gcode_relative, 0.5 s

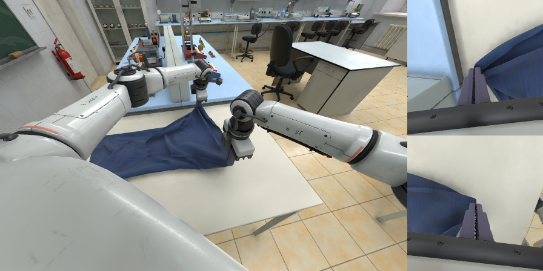R 435 109 897, 4 4 -100, -72 -69 -5, 3. L 702 423 897, 32 30 -90, -65 -62 -44, 2. Base. Head 32 46. Camera 139 42 1337, 59 36 -72, 52 -85 0

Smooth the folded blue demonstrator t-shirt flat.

T1 G91 G1 X5.1 Y-1.9 Z-1.1 A0.1 B-0.2 C0.0 S2.5
T2 G91 G1 X1.2 Y-6.5 Z0.0 A-1.3 B-0.7 C3.7 S2.4
